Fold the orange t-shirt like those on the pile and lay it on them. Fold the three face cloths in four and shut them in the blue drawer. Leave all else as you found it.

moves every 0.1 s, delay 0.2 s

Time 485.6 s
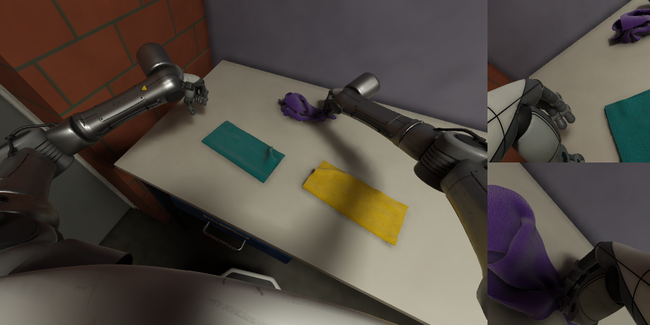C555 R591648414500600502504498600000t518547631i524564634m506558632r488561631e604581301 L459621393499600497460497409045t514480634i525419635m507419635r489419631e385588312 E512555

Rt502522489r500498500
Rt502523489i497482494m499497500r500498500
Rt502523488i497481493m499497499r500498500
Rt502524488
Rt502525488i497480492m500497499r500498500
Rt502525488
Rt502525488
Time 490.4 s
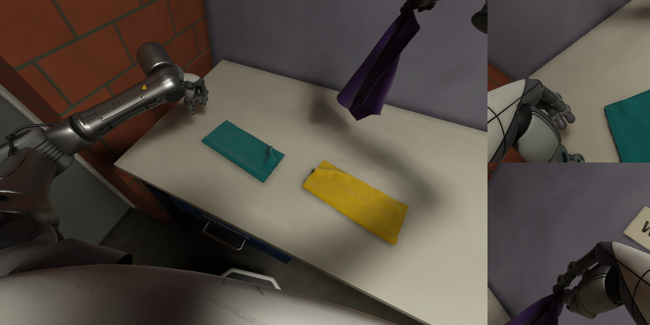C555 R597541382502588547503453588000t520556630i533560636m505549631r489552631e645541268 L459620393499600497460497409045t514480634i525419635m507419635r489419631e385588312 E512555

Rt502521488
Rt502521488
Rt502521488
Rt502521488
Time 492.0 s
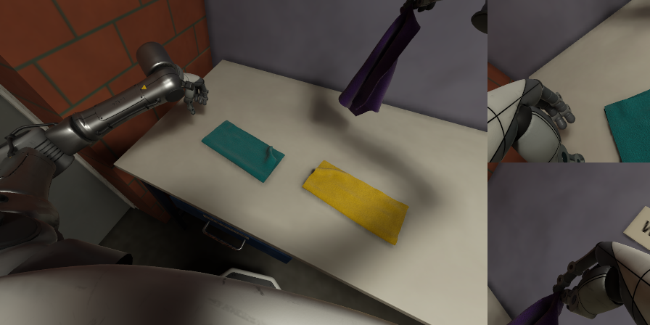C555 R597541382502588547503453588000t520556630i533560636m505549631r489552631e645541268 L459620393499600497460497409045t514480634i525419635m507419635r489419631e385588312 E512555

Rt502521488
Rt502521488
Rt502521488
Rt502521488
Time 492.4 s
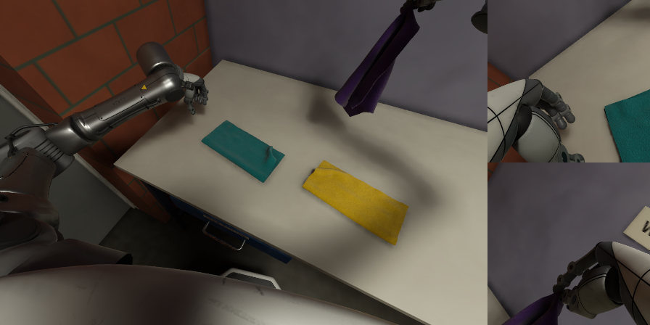C555 R597541382502588547503453588000t520556630i533560636m505549631r489552631e645541268 L459620393499600497460497409045t514480634i525419635m507419635r489419631e385588312 E512555

Rt502521488
Rt502521488
Rt502521488
Rt502521488
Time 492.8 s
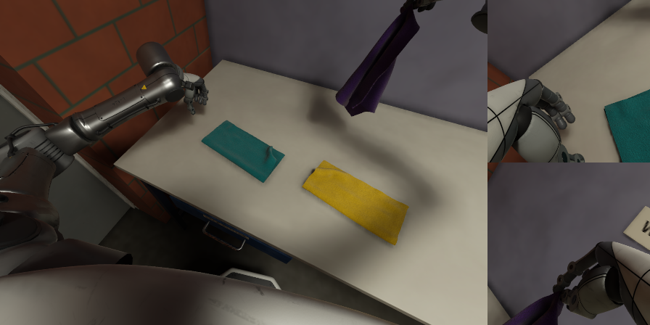C555 R597541382502588547503453588000t520556630i533560636m505549631r489552631e645541268 L459620393499600497460497409045t514480634i525419635m507419635r489419631e385588312 E512555

Rt502521488
Rt502521488
Rt502521488
Rt502521488
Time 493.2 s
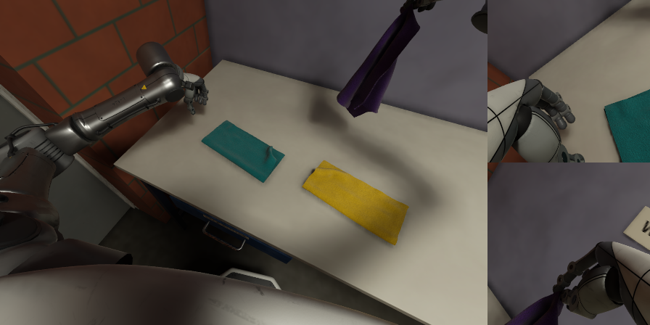C555 R597541382502588547503453588000t520556630i533560636m505549631r489552631e645541268 L459620393499600497460497409045t514480634i525419635m507419635r489419631e385588312 E512555

Rt502521488
Rt502521488
Rt502521488
Rt502521488
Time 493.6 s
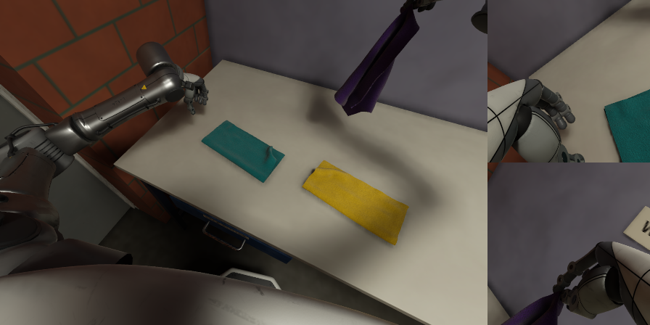C555 R597541382502588547503453588000t520556630i533560636m505549631r489552631e645541268 L459620393499600497460497409045t514480634i525419635m507419635r489419631e385588312 E512555

Rt502521488
Rt502521488
Rt502521488
Rt502521488
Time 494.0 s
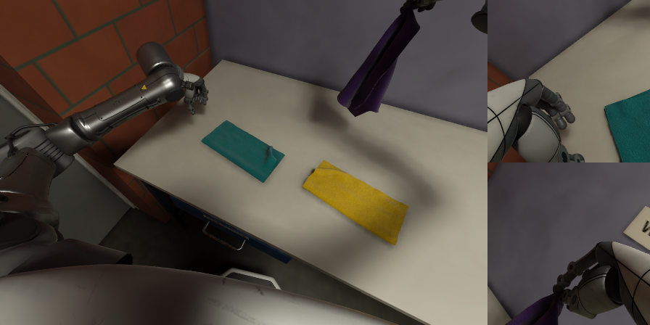C555 R597541382502588547503453588000t520556630i533560636m505549631r489552631e645541268 L459620393499600497460497409045t514480634i525419635m507419635r489419631e385588312 E512555

Rt502521488
Rt502521488
Rt502521488
Rt502521488
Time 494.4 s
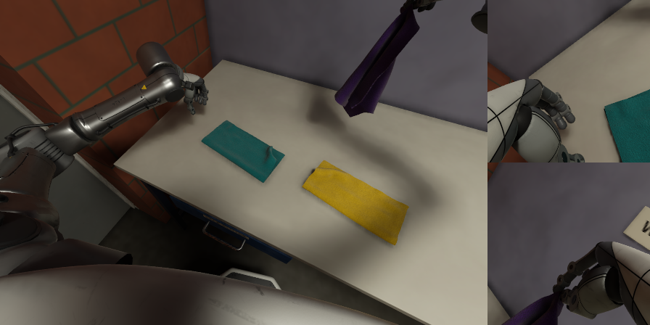C555 R597541382502588547503453588000t520556630i533560636m505549631r489552631e645541268 L459620393499600497460497409045t514480634i525419635m507419635r489419631e385588312 E512555

Rt502521488 B499497499
Rt502521488 B498490498
Rt502521488 B497481496
Rt502521488 B495472494
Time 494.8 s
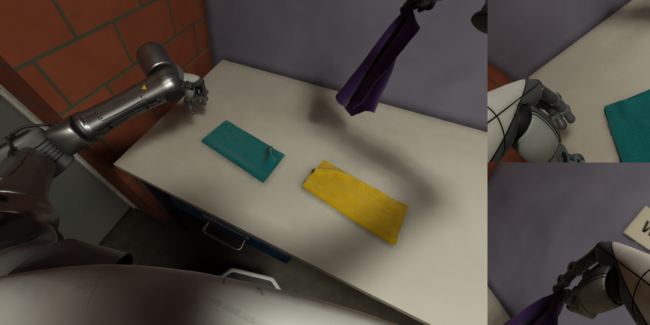C555 R597541382502588547503453588000t520556630i533560636m505549631r489552631e646541268 L459621393499600497459497409045t514480634i525419635m507419635r489419631e386588312 E512555

Rt502521488 B493464492
Rt502521488 B491456490
Rt502521488 B490450488
Rt502521488 B489445487
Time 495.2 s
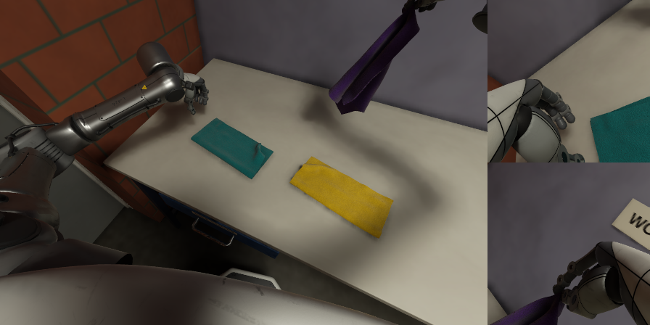C555 R598541382502588547504453588000t520556630i533560636m505549631r489552631e648541266 L459620393499600497459497409045t514480634i525419635m507419635r489419631e389588311 E512555

Rt502521488 B488440486
Rt502521488 B487435485
Rt502521488 B487433484
Rt502521488 B486431483
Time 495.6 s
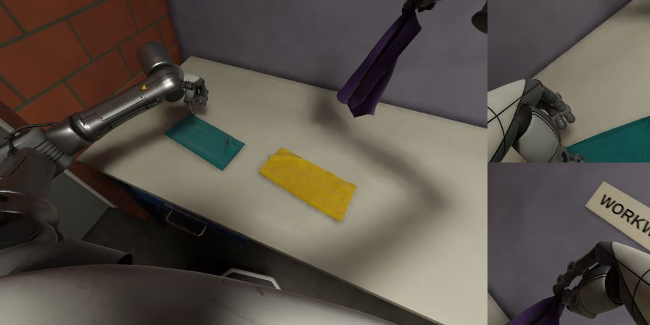C555 R597541382502588547503453588000t520556630i533560636m505549631r489552631e649541265 L459621393499600497459497409045t514480634i525419635m507419635r489419631e390588311 E512555

Rt502521488 B486430483
Rt502521488 B486431484
Rt502521488 B487433484
Rt502521488 B487436485
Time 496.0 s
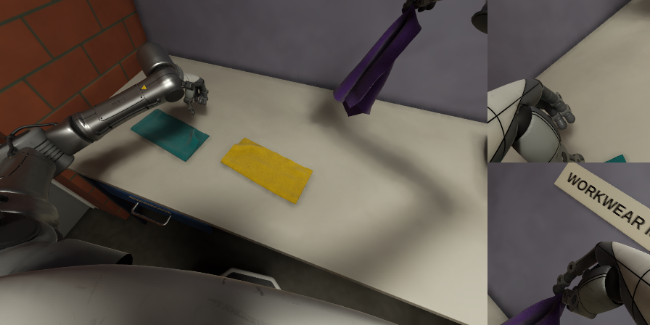C555 R597541382502588547503453588000t520556630i533560636m505548631r489552631e648541266 L459620393499600497460497409045t514480634i525419635m507419635r489419631e389588311 E512555

Rt502521488 B488440486
Rt502521488 B489445487
Rt502521488 B490451488
Rt502521488 B492458490
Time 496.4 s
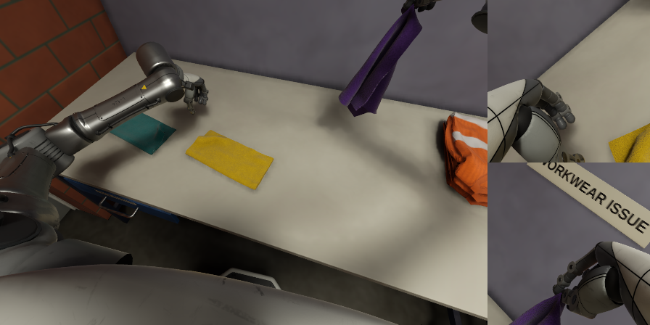C555 R597542382502588547504453588000t520556630i533560636m505548631r489552631e647541266 L459620393499600497460497409045t514480634i525419635m507419635r489419631e388588312 E512555

Rt502521488 B493466492
Rt502520488 B495474494
Rt502520488 B497482496
Rt502520488 B498490498
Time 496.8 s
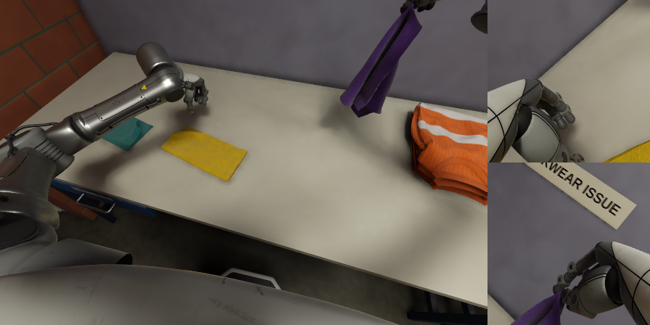C555 R597542382502588547504453588000t520556630i533560636m505548631r489552631e645541268 L458620394499600497460497409045t514480634i525419635m507419635r489419631e385588312 E512555

Rt502520488
Rt502520488
Rt502520489
Rt502520489
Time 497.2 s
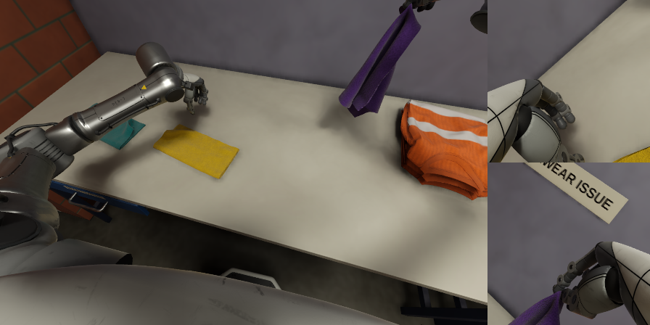C555 R597541382502588547503453588000t520557630i533560636m505548631r489552631e644541268 L459620393499600497460497409045t514480634i525419635m507419635r489419631e385588312 E512555

Rt502520489
Rt502520488
Rt502520488
Rt502520488
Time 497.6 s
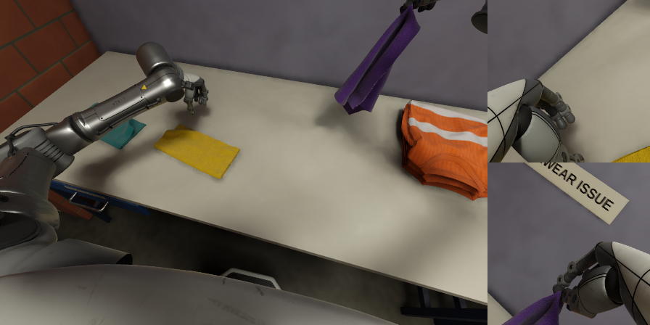C555 R597541382502588547503453588000t520557630i533560636m505548631r489552631e644541268 L459620393499600497460497409045t514480634i525419635m507419635r489419631e385588312 E512555

Rt502520488
Rt502520489
Rt502520489
Rt502520489
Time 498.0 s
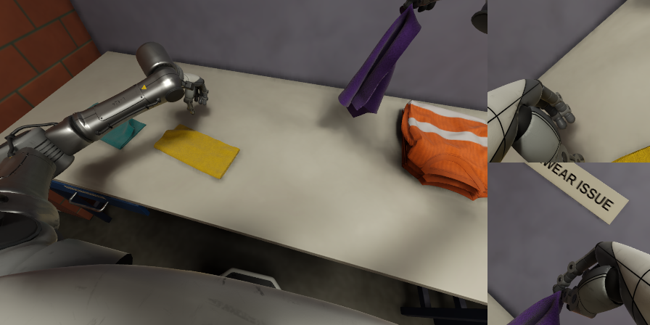C555 R597541382502588547503453588000t520557630i533560636m505548631r489552631e645541268 L459620393499600497460497409045t514480634i525419635m507419635r489419631e385588312 E512555

Rt502520488
Rt502520488i488479491
Rt502520488
Rt502520489
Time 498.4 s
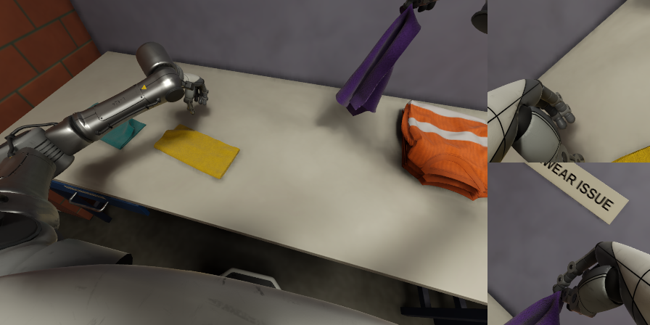C555 R597541382502588547503453588000t520557630i533560636m505548631r489552631e645541268 L459620393499600497460497409045t514480634i525419635m507419635r489419631e385588312 E512555

Rt501518489i490476490
Rt501518490
Rt501518490m500499500
Rt501518489
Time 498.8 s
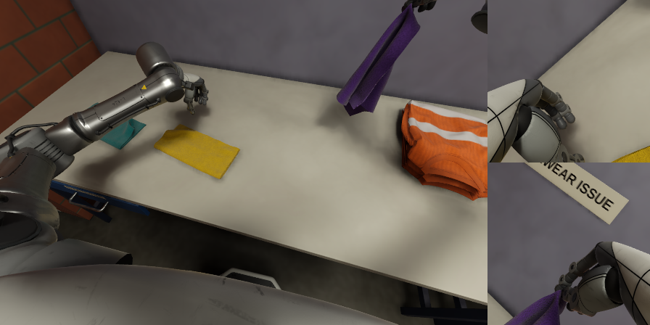C555 R597541382502588547503453588000t520559630i530562637m505548631r489552631e645541268 L459620393499600497460497409045t514480634i525419635m507419635r489419631e385588312 E512555

Rt501518489m500498500
Rt501518489i490475489
Rt501518489
Rt501519489
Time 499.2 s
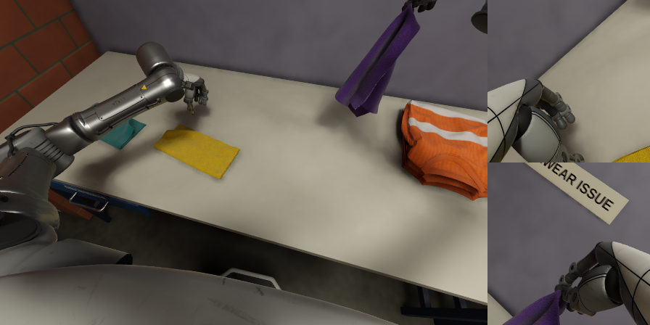C555 R597541382502588547503453588000t520559630i531562637m505547631r489552631e645541268 L459620393499600497460497409045t514480634i525419635m507419635r489419631e385588312 E512555

Rt501518489i488476490
Rt501518489
Rt501518489
Rt501516491
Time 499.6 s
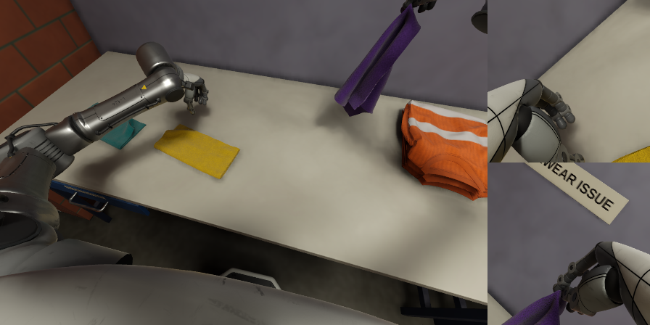C555 R597541382502588547503453588000t520560629i533561637m505546631r489552631e645541268 L459620393499600497460497409045t514480634i525419635m507419635r489419631e385588312 E512555

Rt500514492
Rt500514492
Rt500514491
Rt500514491
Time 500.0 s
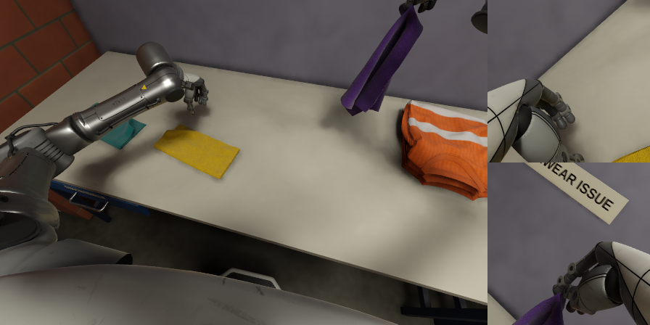C555 R597541382502588547504453588000t521563628i533559637m505546631r489552631e645541268 L459620393499600497460497409045t514480634i525419635m507419635r489419631e385588312 E512555

Rt500514491
Rt500514492
Rt500514492
Rt500514492
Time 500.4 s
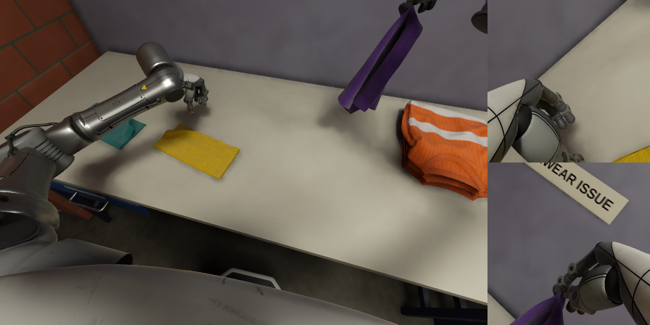C555 R597541382502588547504453588000t521564628i533559637m505546631r489552631e645541268 L459620393499600497460497409045t514480634i525419635m507419635r489419631e385588312 E512555

Rt500514491m500499499
Rt500514491
Rt500514491
Rt500513492
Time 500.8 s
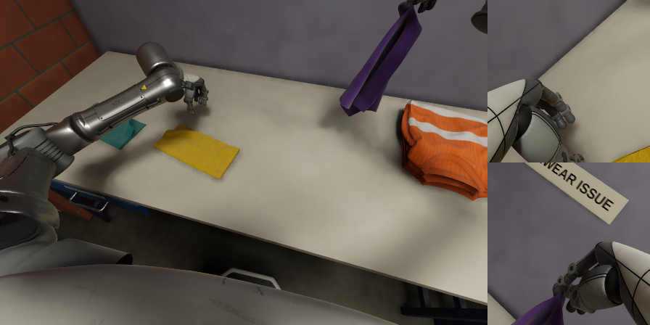C555 R597541382502588547504453588000t521564628i533559637m505546631r489552631e645541268 L459620393499600497460497409045t514480634i525419635m507419635r489419631e385588312 E512555

Rt500513492
Rt500513492
Rt500513492 L501499498500500499500
R499499499500502501500t500513492 L506497496500498497500
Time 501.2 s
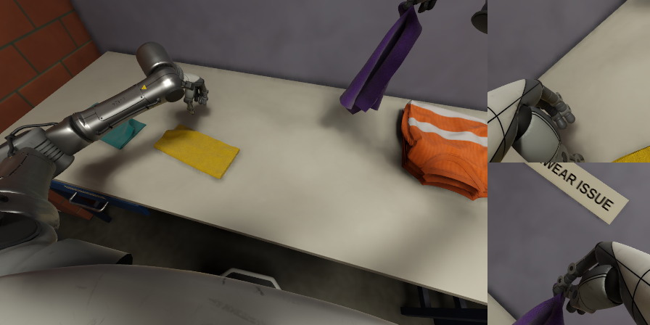C555 R597541382502588547504453588000t521564628i533559637m505546630r489552631e645541268 L459620393499600497460497409045t514480634i525419635m507419635r489419631e385588312 E512555

R498499499500504501500t500513492 L512495494501496494500
R497498499500506502500t500513492 L519494492501495491500
R496498499500507503500t500513492 L523494490501494488500m500499500r500499500
R496499500500507503500t500513492 L524493489501493487500
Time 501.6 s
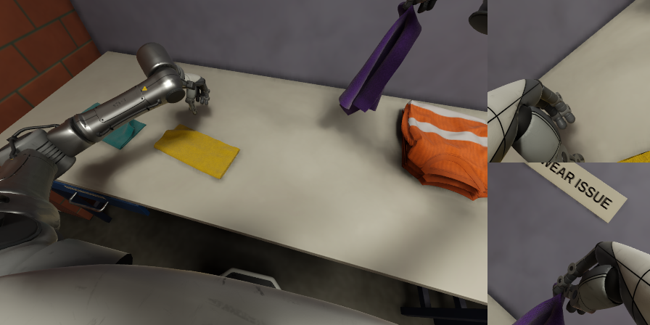C555 R597541382503588547508453588000t521564628i533559637m505546630r489552631e644541270 L463619392505600498463500407045t514480634i525419635m507419635r489419631e387591311 E512555

R496499500500507502500t500513492 L524493488501493488500
R496499500500507502500t500513492 L524493488501493488500
R496499500500507503500t500513492 L525493489501493487500
R496499500500507503500t500513492 L525494489501493487500
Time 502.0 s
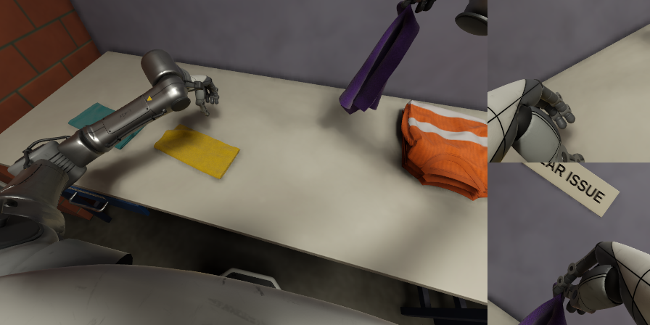C555 R595541383504589546519454587000t521564628i533559636m505546630r489552631e642542274 L474616388523597501473507404045t514480634i525419635m507418635r489418631e391600309 E512555

R497498499500508503500t500513492 L525494488501493488500
R496498499500508503500t500513492 L525494488501493488500
R496499500499507502500t500513492 L525494488501493487500t500501500i500499500m500499500r500499500
R496499500499507502500t500513492 L525494488501493487500
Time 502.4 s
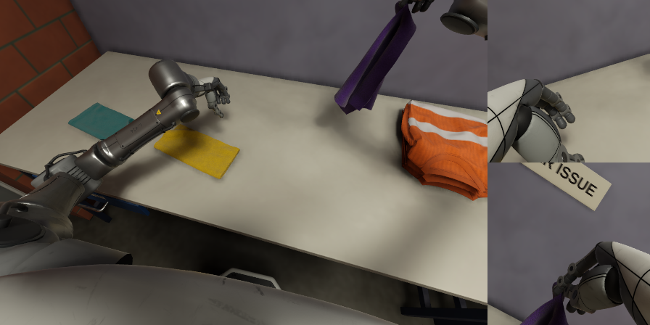C555 R594541383505589546531455584000t521564628i533559636m505546630r489552631e639543277 L486614383541591505486512402045t514480634i525419635m507418635r489418631e398609305 E512555

R496499500500508503500t500513492 L525494489501493488500
R497499500500508503500t500513492 L525494489501493488500
R496499500500507502500t500513492 L525494488501493487500
R496499500500507502500t500513492 L525494488501493487500
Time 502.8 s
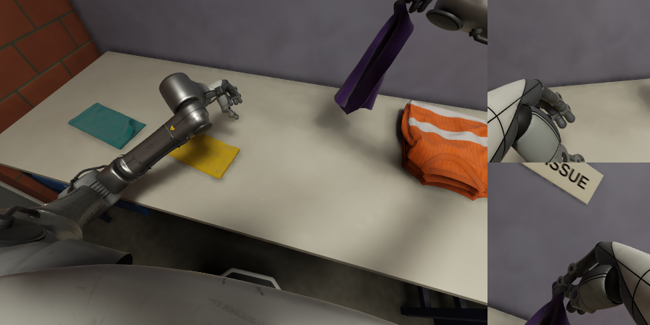C555 R593541384506589545542457580000t521564628i533558636m505546630r489552631e636543282 L497611379556582512499515401047t513481634i525418635m507417635r489417631e408620300 E512555

R496499500500507503500t500513492 L525495488501493487500e530520486
R496498500499507503500t500513492 L526495488501493488500e531519485
R496498500499508503500t500513492 L526494488501493488500t500501500i500499500e534519482
R496498500500508502500t500513492 L526494488501493487500e536518479
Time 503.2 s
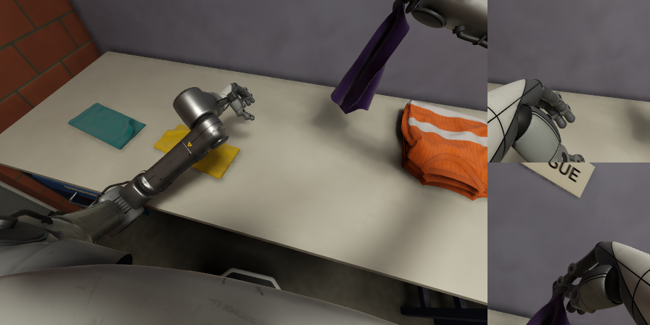C555 R591541384506590544552460575000t521565627i532558636m505546630r489552631e633543286 L508608375569570519512515402047t513481634i525418635m507417635r489417631e421629294 E512555

R496499499500507502500t500513492 L525495488501493487500e537516478
R495499499500507503500t500513492 L525495488501493488500e531512481
R495499500500508503500t500513492 L526494488501493488500m500499500r500499500e521507489
R496499501500508502500t500513492 L526494488501493487500e514503495
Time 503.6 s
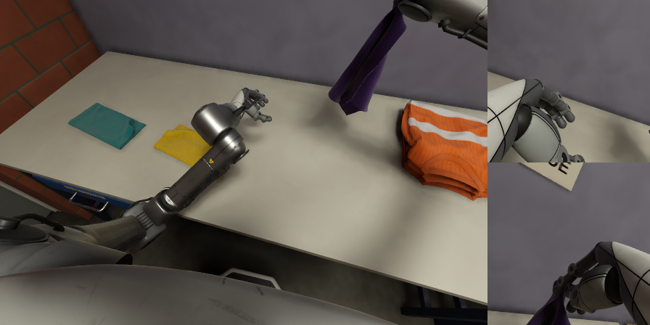C555 R590541384507590543562462569000t521565627i532558636m505546630r489552631e629543290 L520605370578556528525512404048t513481634i525417635m507417635r489417631e436635285 E512555

R495499501499507502500t500513492 L525495489501493487500e511502498
R495498500499507503500t500513492 L526495488501493487500e512501499
R495498499500507503500t500513492 L526495488501493487500e514500500
R496498499500507502500t500513492 L526494488501493487500e515499502
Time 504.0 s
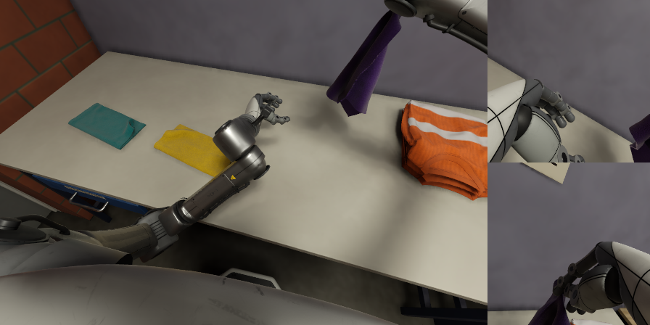C555 R588541385508591541571466562000t521565627i532558636m505546630r489552631e625543294 L532602366584541537537508408049t513481634i525417635m507416635r489416631e442637283 E512555

R496499500500507502500t500512492 L524495489501493488500e514498505
R496500500500506502500t500512492i490483492r500499500 L519496491501495491500e510497508
R497499500500504501500t500512492 L513497494501497493500e505496508
Rt500512492 L506498497e501497506
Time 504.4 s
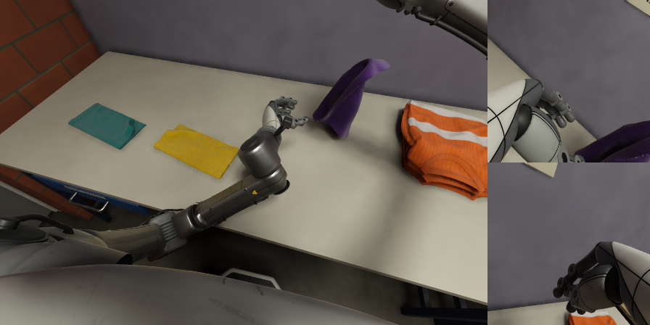C555 R587541385509591540579469553000t522565627i531555635m505546630r489552631e622542298 L543600362585524547549501413049t513481634i525417635m507416635r489416631e447636284 E512555

Rt498499500i492490496m501504502r500504500
R498499499500500500500t498500500i492489496
Rt501502498i493487495m501502501
R499499499t500498500i494489496m500502501
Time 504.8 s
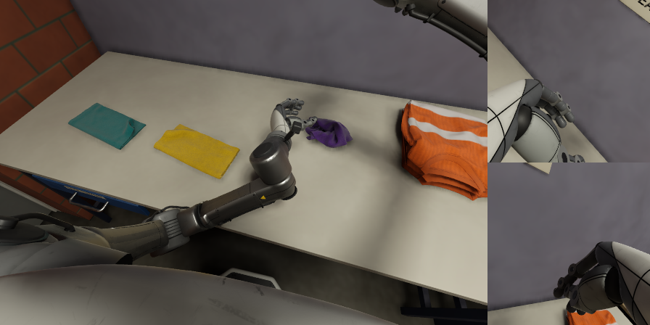C555 R587541385509591540580469552000t521564627i529557636m506547631r489553631e621542298 L545599361585521548550500413049t513481634i525417635m507416635r489416631e448635285 E512555

Rt498492502i495492498m500504502
Rt498488503i496495499m500505503 L498499499
Rt497487504i497497499m500505503
Rt498488503
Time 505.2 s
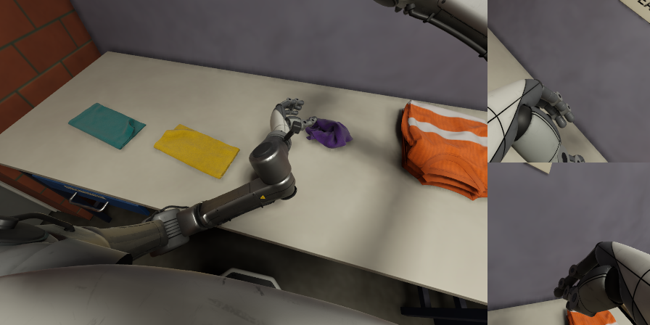C555 R587541386509591540580469552000t521561627i530557637m506550633r489555631e621542298 L545599361585521548549500413049t513481634i525417635m507416635r489416631e447635285 E512555

Rt498489503i498498500
Rt498490502i498499500
Rt498490502i499500500
R500503498499499500500t498489502i499501500 L499500500500501502500
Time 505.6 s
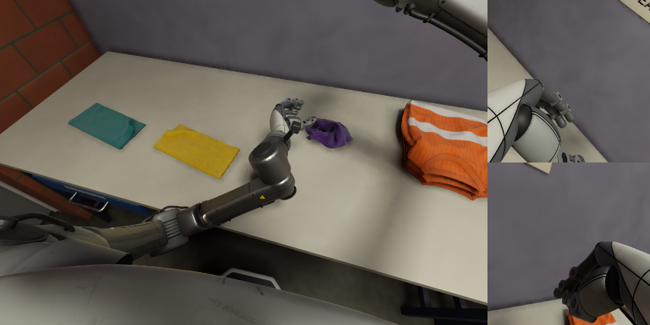C555 R587541386509591540580469552000t520558627i530555636m506553634r489555631e621542298 L545599361585521548549500413049t513481634i525417635m507416635r489416631e447635285 E512555

R501508497499498500500i500501500 L500501501501503505500e490493516
R503516496498496499500t498488503i500504501m501502501r500501500e509507492 L501503503501505508500e483486528
R505523496497494499500t497485504i501507502m501504501r500503500e512510489 L501504506501506511500e481483532
R507525495497493499500t496480505i501512503m500508501r500507500e513512488 L501505507501507513500
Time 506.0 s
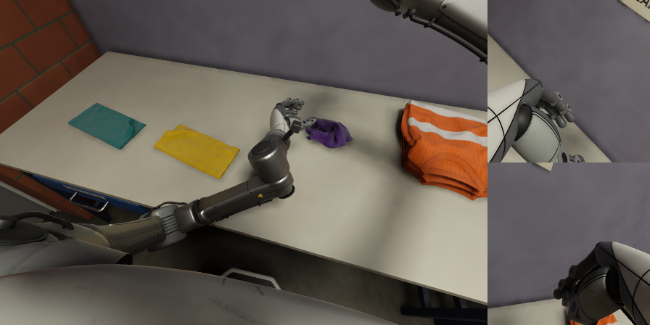C555 R588545385508592539578470555000t520555625i529554635m506553635r489555631e623544296 L545601362585526545546504411049t513481634i525417635m507416635r489416631e444633291 E512555

R507526495497493499500t497483503i501513502e512513488 L501505506501508514500
R507525494497493499500t498490502i500508501m500507500r500507500 L501505505501508514500
R506526494496493499500i499504501 L502504505502508513500
R507526495496494499500t499497502i498500500m500504500r500504500 L502504506502508513500m500501500
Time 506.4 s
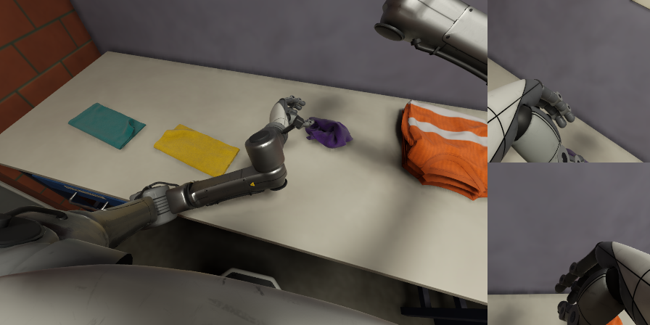C555 R591557383506594535571471564012t517536629i530567638m506562635r489563631e629549290 L546604364583542537534514407049t513481634i525417635m507416635r489416631e438626302 E512555

R506526495497493499500t500499502i498501500 L502505506501508514500
R506526495497493499500t500499502i498500499m500503500r500503500 L502505506501508514500e492479524
R507526495497493499500i498500499r500502500 L502504506501508513500r500501500e493478524
R506526495497493499500t500498501i498501498m500503500r500503500 L502504506501508513500t500499500i500501500e495478522
